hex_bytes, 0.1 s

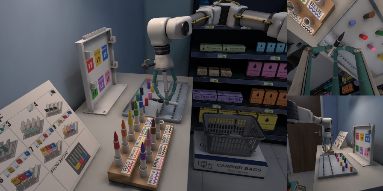R 84 421 751, 10 99 -4, 2 4 100, 8, tips 0 -17 200, 6 5 198, -5 5 198. Base. Camera 487, -1 46 89, 100 3 0

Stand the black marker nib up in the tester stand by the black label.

8157CB7E185988D75BFFF80080E7F880F7FB8007DB7F7803800800800
